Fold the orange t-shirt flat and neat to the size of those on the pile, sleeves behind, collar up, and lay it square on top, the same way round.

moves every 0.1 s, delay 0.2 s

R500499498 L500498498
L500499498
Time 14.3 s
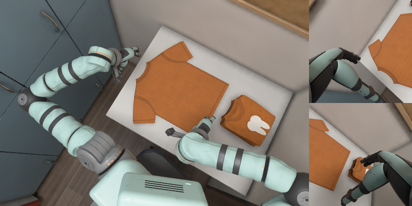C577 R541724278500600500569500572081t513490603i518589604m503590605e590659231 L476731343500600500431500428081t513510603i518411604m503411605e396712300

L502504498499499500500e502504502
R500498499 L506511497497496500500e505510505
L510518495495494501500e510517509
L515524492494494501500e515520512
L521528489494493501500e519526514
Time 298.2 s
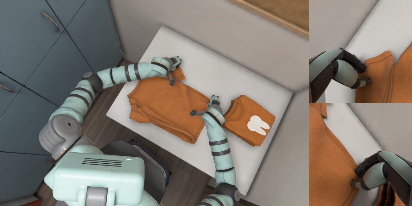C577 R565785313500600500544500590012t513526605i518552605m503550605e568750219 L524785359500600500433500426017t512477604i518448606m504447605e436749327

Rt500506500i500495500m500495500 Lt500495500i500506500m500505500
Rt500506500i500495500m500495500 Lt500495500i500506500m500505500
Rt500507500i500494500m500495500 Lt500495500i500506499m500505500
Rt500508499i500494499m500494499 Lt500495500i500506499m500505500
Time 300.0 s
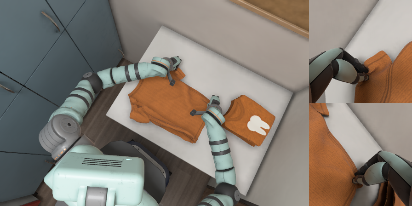C577 R565785313500600500544500590000t511531606i514544606m503541605e568750219 L524785359500600500433500426000t512469605i519459605m503460605e436749327

hold
hold
L500501500
hold
L500502500
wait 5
R501500501501500500500 L499499502501500499500
R502499503502500499500 L498497504502499499500
R504497505502500499500 L497495506502499499500
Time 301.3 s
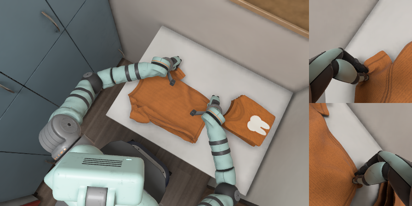C577 R565785313500600500544500590000t511531606i514543606m504541605e568750219 L524785359500600500433500426000t512469605i519459605m503460605e436749328

R504495506502500498500 L497492508502499499500
R504494507503500498500 L497491509502498498500
R504494508504500498500 L497491510503498498500
R505496510504500498500 L499492511503498498500
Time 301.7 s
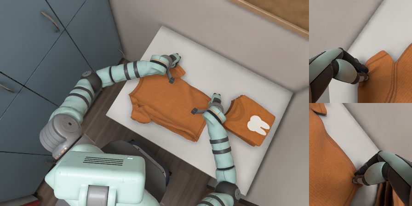C577 R567784316502600504544496590000t511531606i514543606m504541605e569749220 L523783363502600503435504424000t512469605i519459605m503460605e434748328

R506497511503500499500 L500493512503498498500
R506498511503500499500 L500495513503498498500
R507498512503500498500 L501495514503498498500
R507497512503500498500 L501495515503498498500
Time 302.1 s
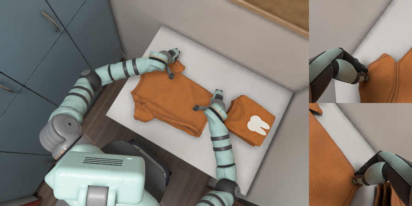C577 R570783322504600509544490590000t511531606i514543606m504541605e568748223 L524780369505600508437509423000t512469605i519459605m503460605e434747329

R507497512503500498500 L501496515504497498500
R506498512503500498500 L502496515504497498500
R506498512503500498500 L504496514503498498500
R506498511503500499500 L504497513502498498500
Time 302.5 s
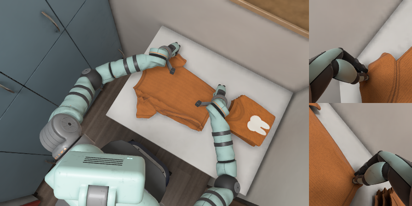C577 R574782328508599512543486589000t511531606i514543606m504541605e567746227 L525779376507599513441515421000t512469605i519459605m503460605e436745330

R506498510503500499500 L503498513502498498500
R505498509502500499500 L503498512503498499500
R505498508502500499500 L504498510503498499500
R504498507502500499500 L503498508
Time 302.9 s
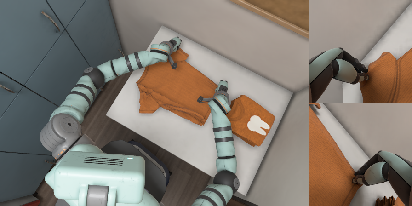C577 R576782333509598516543482589000t511531606i514543606m504541605e566745231 L526779383509598516444518420000t512469605i519459605m503460605e439744331

R503499505 L502498506501499499500
R501499502501500499500 L501498503
hold
hold
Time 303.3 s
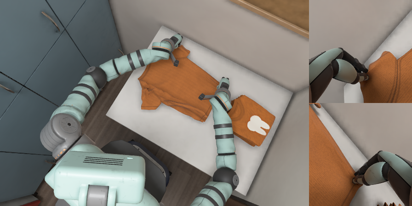C577 R578782336510598518543480588000t511531606i514543606m504541605e566744233 L528779386510598518445520419000t512469605i519459605m503460605e441743331

hold
hold
hold
hold
hold
hold
hold
hold
hold
L500498499
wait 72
R499498498 L498495497
R499498497501500499500 L497492495
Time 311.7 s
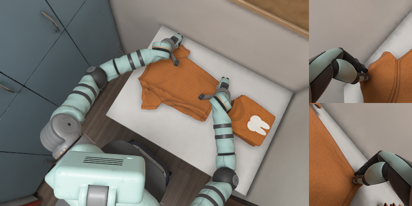C577 R578782336510598518542479588000t511531606i514543606m504541605e566744232 L528779386510598518445521419000t512469605i519459605m503460605e441743331

R499497497502500499500 L497490494
R498497496503500499500 L496489493
R498497496503500499500 L495488492
R498497496502500499500 L495488491
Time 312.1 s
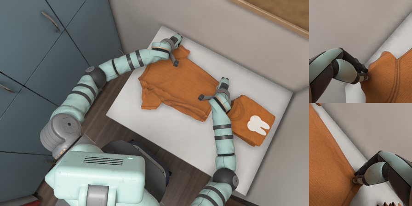C577 R577782335511597520542477588000t511531606i514543606m504541605e566745231 L527776384510598518445521419000t512469605i519459605m503460605e439743331

R498498496503500498500 L495488490
R498498496503501498500 L494488489
R498497495503500498500 L494489488e494499501
R498498495504500498500 L493490487e493500501
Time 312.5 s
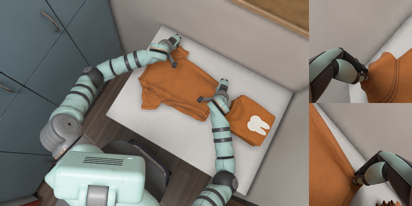C577 R577781334514596524542472587000t511531606i514543606m504541605e566747228 L525771380511598518445521419000t512469605i519459605m503460605e436744331

R497498495504500498500 L492491485501500500500e492503499
R497497495504500498500 L491492484
R497497494505500498500 L491492483501500499500
R497498494505500497500 L490493481501500499500
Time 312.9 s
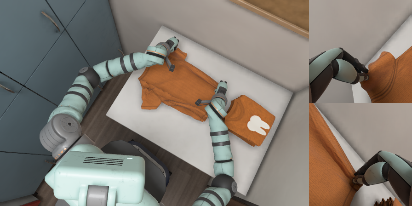C577 R576781332517594529541466585000t511531606i514543606m504541605e566750225 L522767375511598519445522419000t512469605i519459605m503460605e432745331

R497499494505500497500 L490494481502500499500
R497498495505500497500e500503494 L490496482
R498499495504500498500e500503494 L490500482501500500500
R498500494504500498500e498505494 L490502482502500499500
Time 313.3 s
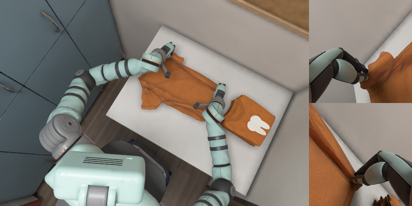C577 R575781330521591536540459582000t511531606i514543606m504541605e565753221 L517765367512597521446524420000t512469605i519459605m503460605e427749328

R497500494504500498500 L491505483502500499500
R497500495504500497500 L491507483502500499500
R497500495504500497500 L491509484502500499500
R497500494504500498500 L492510485502500499500
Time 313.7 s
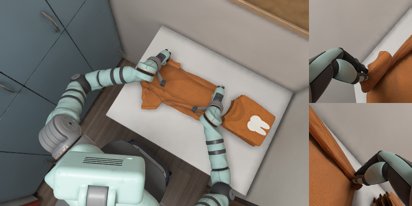C577 R574781329524588541538452579000t511531606i514543606m504541605e564755218 L513767360514596524446527420000t512469605i519459605m503460605e422753325

R498500495504500498500 L493509486502500499500
R498501495504500498500 L493509487502500499500
R498500496504500498500 L494509488
R498500496503500498500 L494509489501500499500e492503496
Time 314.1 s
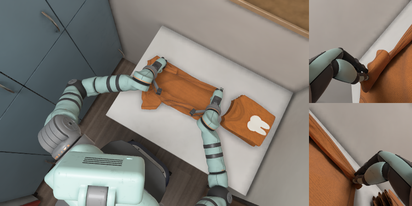C577 R573781327527584547536446576000t511531606i514543606m504541605e562758214 L509772354515595527447531421000t512469605i519459605m503460605e417756320

R498500496503500499500 L495508490
R498500496503500499500 L495508491501500500500
R498499496502500498500 L496508492
R498499497502500498500 L497507493
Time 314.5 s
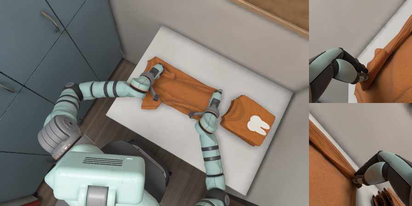C577 R572782326529581551535442574000t511531606i514543606m504541605e560760212 L507776349516595528447533422000t512469605i519459605m503460605e414758318

R499500497502500499500 L497506494501500499500
R499500497 L497505495
R499499498501500500500
L499500499
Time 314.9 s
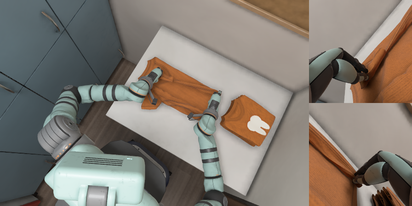C577 R572782325531579553534439572000t511531606i514543606m504541605e559761211 L506780347517594530447534422000t512469605i519459605m503460605e412759316

hold
hold
hold
R500497499t503520493i502489496m500497498 Lt502483494i498510496m501503498
